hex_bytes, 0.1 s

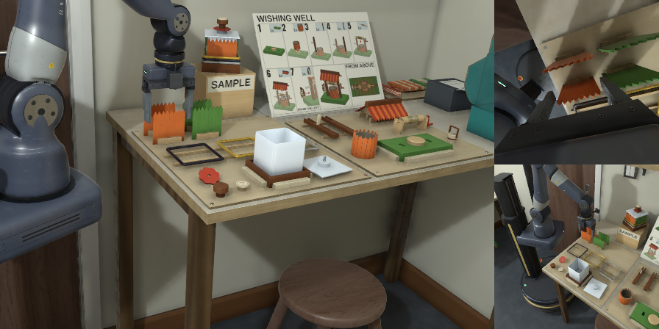R -155 441 1299, -1 100 2, 87 0 49, 89. Base. Camera 507, 3 39 92, 100 -7 0

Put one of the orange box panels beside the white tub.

7FC8018048008008005FC800800800
